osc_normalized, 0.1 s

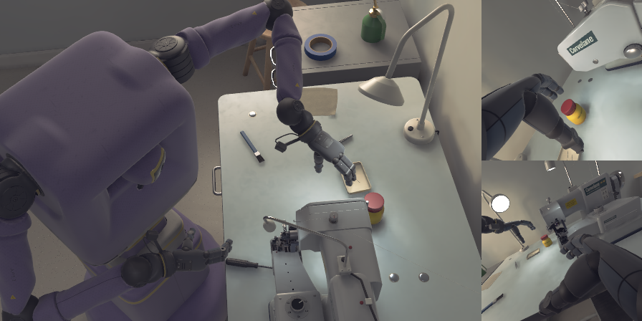R 384 30 871, -24 89 -39, 96 26 1, 83, tips 17 -11 104, 26 92 106, 7 92 106. L 524 361 913, 29 3 -96, -95 -8 -29, 83, tips 17 9 105, 26 -89 107, 7 -89 107. Camera 970 -366 2111, -44 41 -80, 74 66 -8

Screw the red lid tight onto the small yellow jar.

done
